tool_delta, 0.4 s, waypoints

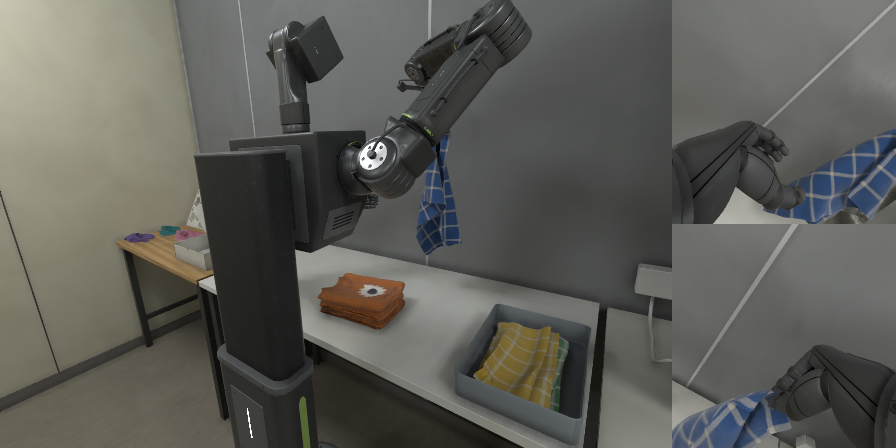R 326 -25 1032, 13 98 11, 74 -17 65, 0, tips 14 28 105, 18 40 105, 4 41 107, -10 38 102, -23 40 91. L 117 217 1158, 78 0 -62, -62 0 -78, 42, tips 13 -12 105, 17 -66 105, 3 -67 105, -11 -67 102, -23 -69 92. Base. Camera 547, -2 25 97, 100 6 0

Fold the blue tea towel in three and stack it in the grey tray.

R499501501500500501500t502531485i498485492m500489494r500500500l500500500 L499501500500500500501t500500500i500500500m500500500r500500500l500500500 B500500501
